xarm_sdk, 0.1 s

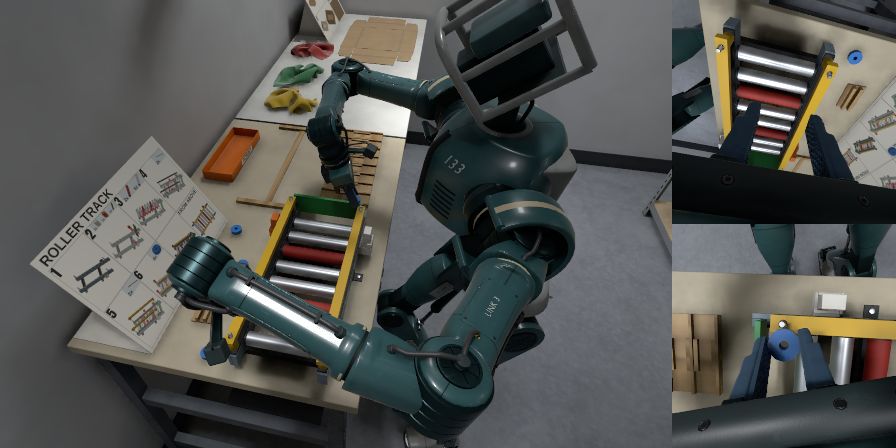R 291 -120 147, -34 -2 -94, -5 100 -1, 28. L 477 292 263, -8 -34 -94, 98 -22 0, 45. Base. Camera 338 681 843, 0 -71 -70, -100 0 0
right.set_servo_cartesian([290.5, -119.9, 147.4, -179.6, -19.7, -177.4])
right.set_gripper_position(215)
left.set_servo_cartesian([477.1, 292.0, 262.5, -179.7, 20.4, 77.6])
left.set_gripper_position(346)
base.move(0.0, 0.0, 0.0)

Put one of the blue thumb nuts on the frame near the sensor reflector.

right.set_servo_cartesian([279.5, -120.8, 141.4, -179.6, -19.7, -177.4])
right.set_gripper_position(134)
left.set_servo_cartesian([477.0, 292.0, 262.6, -179.7, 20.4, 77.6])
base.move(-0.2, -0.1, 0.0)
